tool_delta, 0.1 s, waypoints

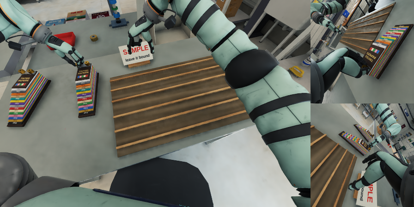R -63 272 381, 0 100 0, -100 0 -1, 50, tips 13 -3 104, 12 82 105, 5 36 62. L -358 333 392, 0 100 1, -100 0 10, 7, tips 16 -30 103, 19 -49 104, 4 -51 105. Base. Head 9 49. Camera 424, -3 87 49, 100 3 0

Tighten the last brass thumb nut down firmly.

R500500500500500501499t499501500i500500500m500501499 L498499502500501551493t496486495i499504499m501511496 B500500499 E498500
